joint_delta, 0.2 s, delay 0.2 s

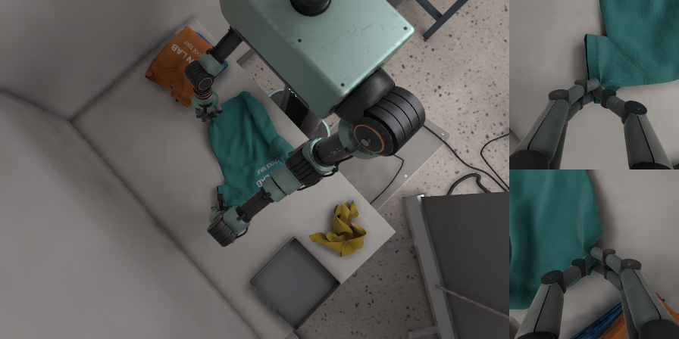R joints -33 -5 104 11 -60 28, 260 -170 47, 18 23 -96, 81 -58 2, 0, tips 0 -9 146, 12 3 148, -12 4 146. L joints 12 -7 63 8 -81 -37, 444 113 49, -12 -25 -96, -80 60 -5, 0, tips 0 7 146, 12 -1 147, -12 -6 147. Torso joints 941. Base. Camera 363 179 1322, -7 -7 -99, -74 67 0

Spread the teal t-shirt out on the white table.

R496497532496471505501t500515493i500486494m500491496 L490500547499462504500t500486493i500510495m500511495 B500500500
